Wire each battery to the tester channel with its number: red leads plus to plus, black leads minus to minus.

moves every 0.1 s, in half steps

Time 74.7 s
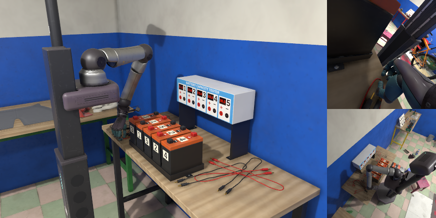C519 R434675618507600498468500405007t517531606i518563608m506543574r490540566l479539560e472547626

R499466497
R499434497
R499426497
R499442497
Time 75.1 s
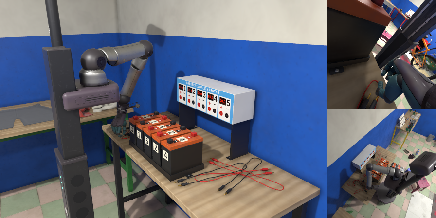C519 R434670618507600498468500405007t517531606i518563608m506543574r490540566l479539560e473540624

hold
hold
hold
hold
hold
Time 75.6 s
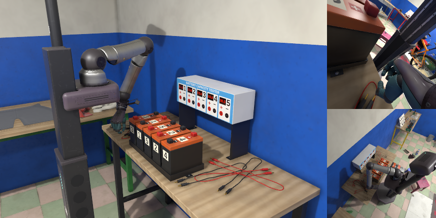C519 R434664618507600498468500405007t517531606i518563608m506543574r490540566l479539560e473537624

R498494504500492500500t500497500i500503500
R497490512500484500500
R496488531499472497500
R495490548500460496500
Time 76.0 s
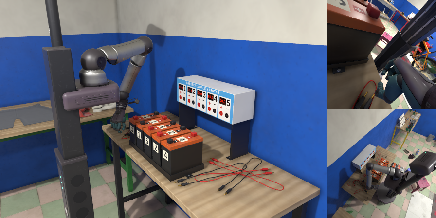C519 R434663620507600498474500403011t517529606i518566608m506543574r490540566l479539560e471537625

R496494570500446494500
R498498588503436493500
R504500599503430493500
R508504603503428493500
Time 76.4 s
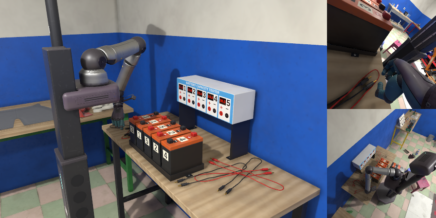C519 R433663633510599502505501400011t517528606i518566608m506543574r490540566l479539560e461537632

R517504603503428493500e423508539
R522506603504428495500
R528504603504426495500
R531504602503426497500
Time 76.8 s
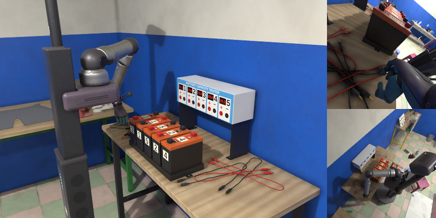C519 R436664649511599508543502410011t517528606i518566608m506543574r490540566l479539560e450539637

R535502602501426498500
R538500601500428500500
R540498600500428500500
R540494600498428499500
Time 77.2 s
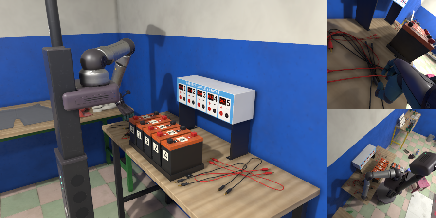C519 R442664666507599511574502433011t517528606i518566608m506543574r490540566l479539560e446540639

R542492600498428499500
R540488600496428500500
R539486599496428500500
R537482596494430500500
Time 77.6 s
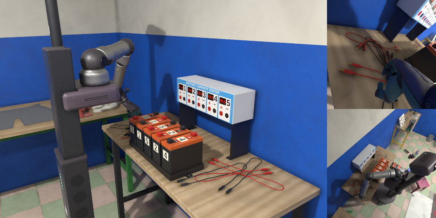C519 R448663682502599511594502466011t517528606i518566608m506543574r490540566l479539560e445540639

R534482590494434498500
R527484579494440498500
R520490561496450498500
R513496542498460499500
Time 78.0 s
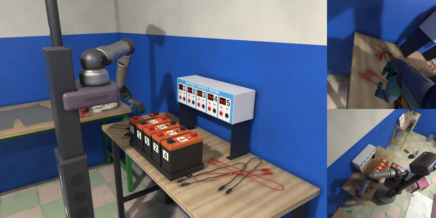C519 R452661695500600507600500499011t517528606i518566608m506543574r490540566l479539560e445540639

R506500522500474500500
R502500510500484500500
R501500503
hold
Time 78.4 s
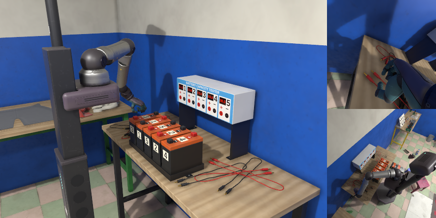C519 R453661698499600507599500511011t517528606i518566608m506543574r490540566l479539560e446540639

hold
hold
R503514519
R505532539501498498500
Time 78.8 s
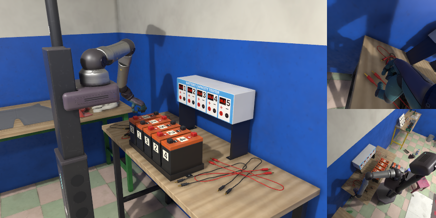C519 R453662700499600507599500511011t517528606i518566608m506543574r490540566l479539560e446540639

R508556558500496500500
R508570562
R508570549
R504560526503498499500
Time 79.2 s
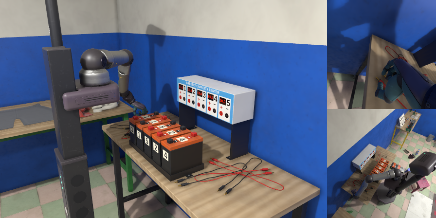C519 R454673709499600506599500513011t517528606i518566608m506543574r490540566l479539560e442555640

R502538496
R496520472
R494506458e502476501
R492502451
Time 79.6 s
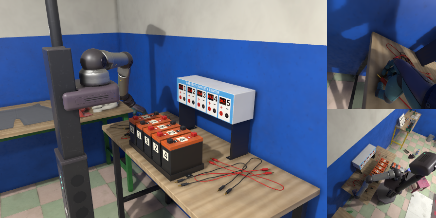C519 R454677706499600507599500514011t517528606i518566608m506543574r490540566l479539560e442558640

R494500463
hold
R498500488
hold
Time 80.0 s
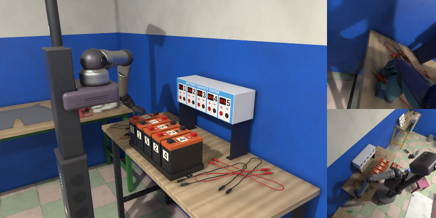C519 R454677702499600507599500514011t517528606i518565608m506543574r490540566l479539560e442555640

Ri499500500
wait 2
Rt500504500i500496500
Rt500505500
Ri500495500
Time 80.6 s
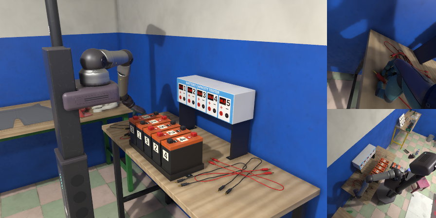C519 R454677702499600507599500513007t517531606i518563608m506543574r490540566l479539560e442555640

Ri500495500
hold
Rt500502500i500495500
Rt500501499i500497499
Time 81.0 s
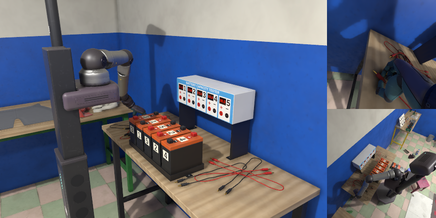C519 R454677702499600507599500513003t517533606i518559608m506543574r490540566l479539560e442555640

Rt501511494i502489494m500500497r500501498l500500498
Rt503519488i504482487r500500497l501500497
R498500499t504522486i505480486m500500497r500500497
Rt504522487i505479486m500500497r500500497l501501497
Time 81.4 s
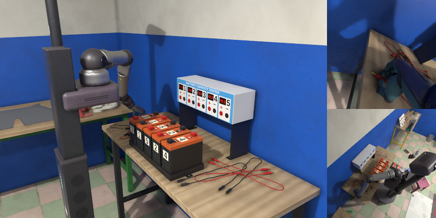C519 R454677702499600507599500513000t517536604i519556606m507543572r490540564l479539557e442555640

Rm500500497r500500497
R499500497m500500497r500500497l500500498
Ri505479485m500500497r500500497l500500498
hold
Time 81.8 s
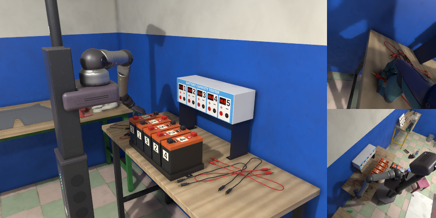C519 R454677702499600507599500513000t517536605i519556607m507544567r490540559l479540554e442555640

Rt504522486m500500497r500501497l500501498
hold
Ri505479484m500500497l500501498
Rm500501498r500501499
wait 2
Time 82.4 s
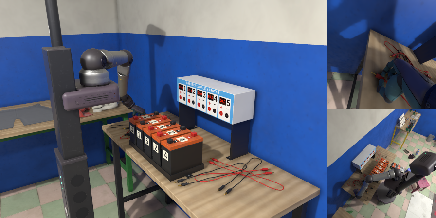C519 R454677702499600507599500513000t517537605i519556607m507544563r490541557l478541551e442555640

R499490497m500501499r499501499l500501499
R499478497
R502464496
R507452490500502500500
